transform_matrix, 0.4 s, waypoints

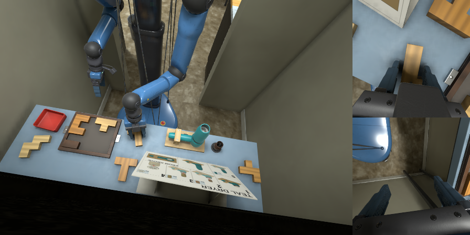R 201 -222 25, 34 -2 -94, 93 16 33, 94. L 439 40 26, 29 9 -95, 30 -95 0, 52. Base. Camera 723 173 834, -46 6 -89, -11 99 12
right matrix: -0.145 0.930 0.338 0.201 0.987 0.159 -0.016 -0.222 -0.069 0.331 -0.941 0.025; gripper: 0.094
left matrix: 0.908 0.301 0.291 0.439 0.287 -0.954 0.091 0.040 0.305 0.001 -0.952 0.026; gripper: 0.052
base: 0.000 0.000 0.000

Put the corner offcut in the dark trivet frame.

left gripper: 0.000
